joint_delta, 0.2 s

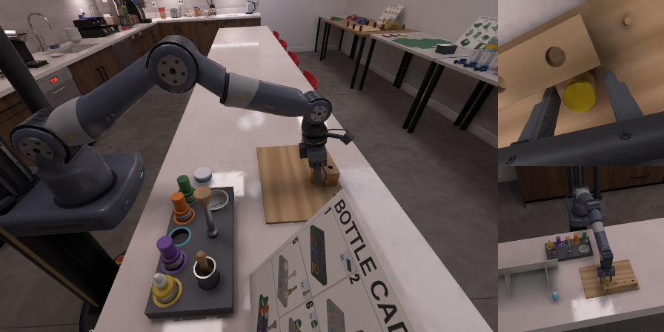R joints -2 71 35 -2 64 12, 747 22 38, 16 -3 -99, -14 -99 0, 50. Torso joints 565. Base. Camera 527 -490 508, 2 77 -63, 100 -6 -4

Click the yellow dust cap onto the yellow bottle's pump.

R500496508498491501460 B500500500
